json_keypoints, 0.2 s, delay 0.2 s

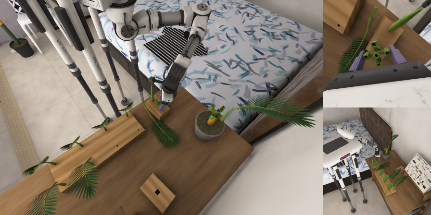R 513 -133 112, -23 -12 -97, -46 89 0, 68. Base. Camera 719 -505 754, -25 46 -85, 86 50 2
{"arm": {"points": [540.2, -118.2, 228.3, 533.6, -172.0, 112.5, 492.8, -94.0, 112.1]}, "base": [0.0, 0.0, 0.000]}

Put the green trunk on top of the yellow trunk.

{"arm": {"points": [540.2, -118.3, 236.8, 530.5, -166.2, 121.0, 495.8, -99.7, 120.6]}, "base": [0.1, -0.2, 0.000]}
